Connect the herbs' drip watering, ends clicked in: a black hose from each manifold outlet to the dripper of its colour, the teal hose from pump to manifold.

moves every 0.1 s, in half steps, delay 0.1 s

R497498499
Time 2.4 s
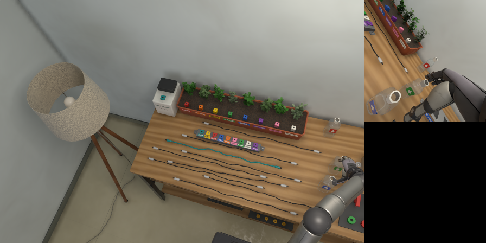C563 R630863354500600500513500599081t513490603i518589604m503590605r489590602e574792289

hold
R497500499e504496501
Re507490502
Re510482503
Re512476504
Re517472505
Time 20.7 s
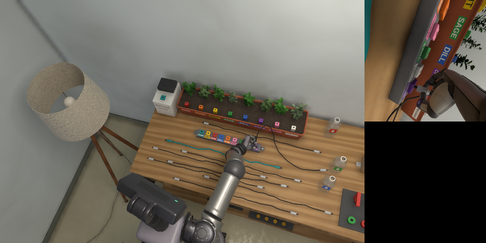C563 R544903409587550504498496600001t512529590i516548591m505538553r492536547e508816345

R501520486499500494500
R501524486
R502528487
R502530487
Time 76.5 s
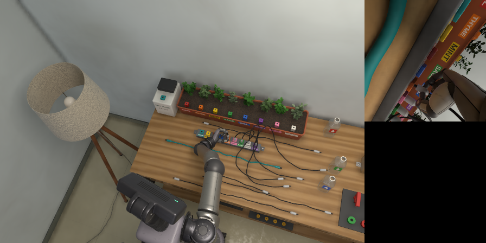C563 R507902422594534502499497600002t514528590i516547591m506538552r492536547e487830352

hold
hold
R500508496498500504500
R500512493500500507500t503521487i504481486
R499516491499500510500t504523485i505479484
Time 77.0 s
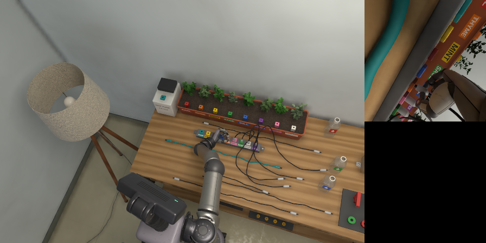C563 R507902422594534502499497600002t514528590i516547591m506538552r492536547e487831352

R501520490499498510500t504524484i505478483
R501524490499498510500
R501524490498500508500
R499526491i506477482
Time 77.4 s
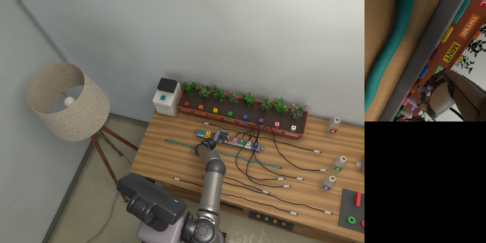C563 R507904421592539503498497600000t512530589i515548591m506538552r492536547e488830352

R499526491
R498526489
R500528488
hold
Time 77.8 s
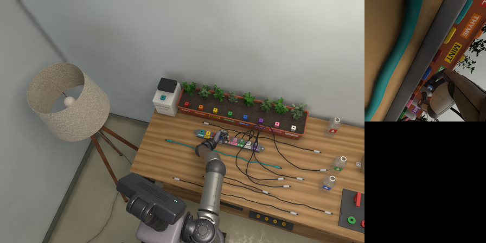C563 R507906421592540503499496600000t511530589i515548592m506538552r492536547e488832351

hold
hold
hold
R499516494t504512494i503486492e507508496
R500506496t501500500i500499500
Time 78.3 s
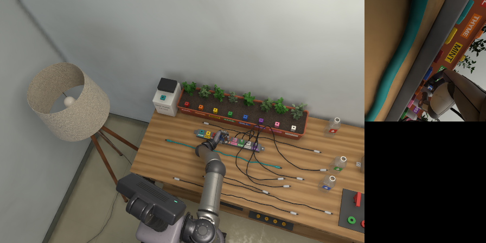C563 R507906421591540503499495600000t510531588i515549592m506538552r492536547e488832351

R499498498t500498500i500501500
R496490500t501497500i500501499
R477474500t500496500i500502499
R455460495501500502500t501492502i499507499m500499502r500499502
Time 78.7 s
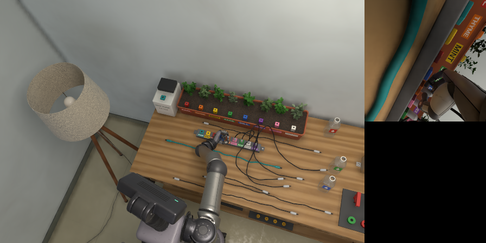C563 R507907421591541502499498600003t510529588i515551593m506538552r492536547e489831351

R442452481501502513500t502491501i499508499m500499506r500499504
R444452468504504526500t503495502i499506500m500499507r500498506
R457456456504504537500t503498501i500502500m500499506r500499505
R470462450505506544500m500500504r500499504
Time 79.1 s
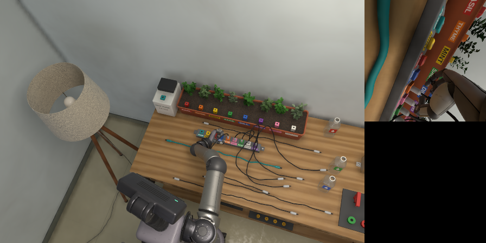C563 R499900419588547502500497600015t512520590i514559591m506536557r492534551e490824352

R478466448507506547500m500501503r500500503
R481470449507508547500
R482472448507506547500e573458466
R485474448506506548500
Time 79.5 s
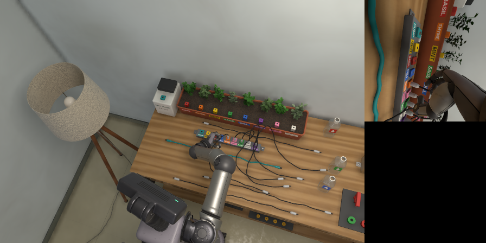C563 R494895411574568502504493600015t513520591i514559592m506537562r492534555e500813349

R485478448506506548500
R487482447506506548500
R486486445506508545500
R488488444506508545500
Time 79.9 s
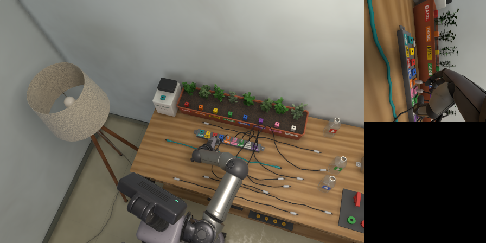C563 R491892402553585502510492599016t513520591i514559592m505537562r492534555e512807342

R488492444506506545500
R489494446506506548500e570508437
R489498446506506548500
R490500445506506548500
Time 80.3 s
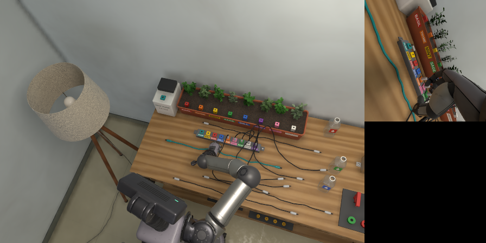C563 R489891393529596504516491598016t513520591i514559592m505537562r492534555e523806333

R491504442507506547500
R491506442507506547500
R491510442504506546500
R489512443504506546500
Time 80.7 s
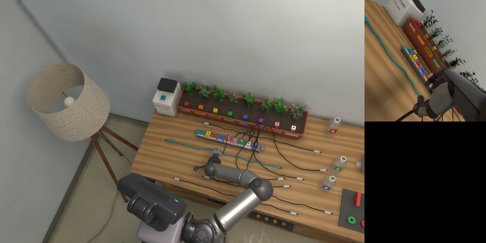C563 R486892384502600508521492597016t513520591i514559592m505537562r492534555e533810321

R490514445506506548500
R489514443507506547500
R489516443507508547500
R488520444506506545500
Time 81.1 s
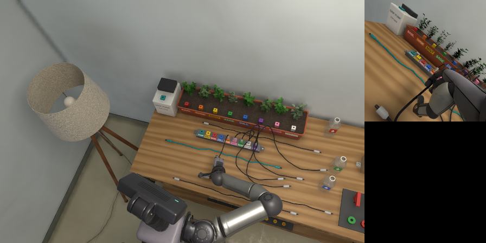C563 R484894375475596512526495596016t513520591i514559592m505537562r492534555e540816307

R485536451504506542500
R479552461504504537500
R477564477503504524500
R476562491
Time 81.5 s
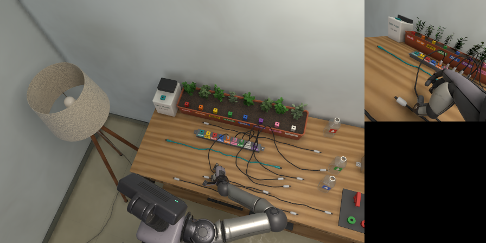C563 R481899367453587516531499595016t513520591i514559592m505537562r492534555e543823295

R481546500
R489526502501500502500
hold
R497502499
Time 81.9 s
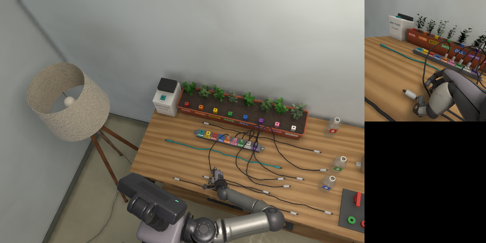C563 R478907366448584517532500595016t513520591i514559592m505537562r492534555e542830297

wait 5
R498500501
hold
hold
hold
R486514504t501502499i500498499e495518508
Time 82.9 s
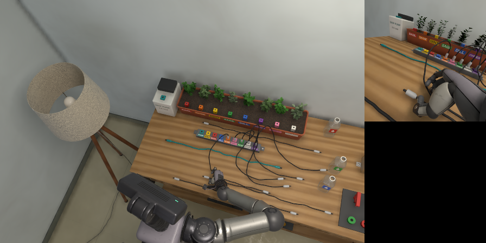C563 R478908366448584517531500595016t513520591i514559592m505537562r492534555e542830297

R474528507t501511497i501490496m500500499r500500498
R467538508t500503499i500497499m500499500r499500500
R470538509t501511496i502490496m500500498r500500499
R480534505t500497501i499502502m500500501r500500501
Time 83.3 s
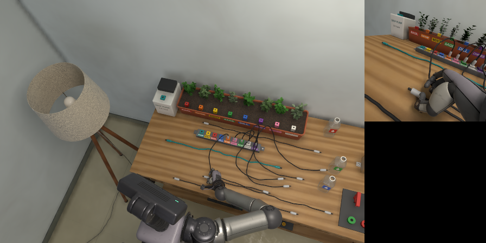C563 R474912367448584517531500595007t514526589i515553590m506537562r491534555e540834300

R488530503t501502500i501496500m499500500r501500500
R493520500t500495503i499505503m500500501r500500501
Rm500500501
hold
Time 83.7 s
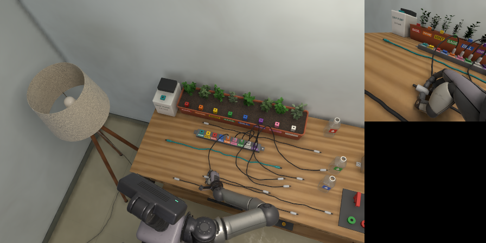C563 R472917368448584517531500595006t515526590i515553591m505537562r492534555e539838303

Rt500498500
hold
hold
R498500501t500504500i500495500
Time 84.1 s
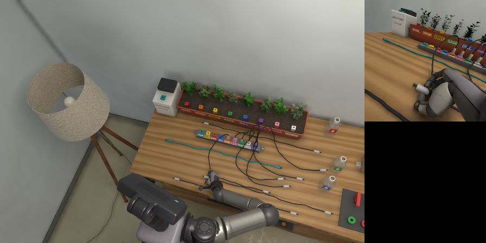C563 R472917368448584517531500595009t515524590i515555592m505537563r492534555e538838303

R498498501
hold
R498494501499500498500t500502500i501495500
R496470505499500494500t500498500i500499500
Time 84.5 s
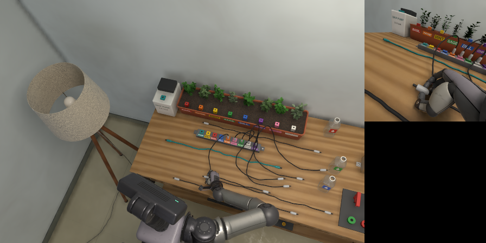C563 R472917368448584517531500595004t515527590i515551592m505537563r492534555e538838303

R491442512498498489500t500504498i501494497m500500499r500500499
R480428526496496477500t501512494i502488493m500500497r500500497
R471428536494494464500t502516491i503485490
R463432543492492456500t502515492i503486491m500500497e466442595
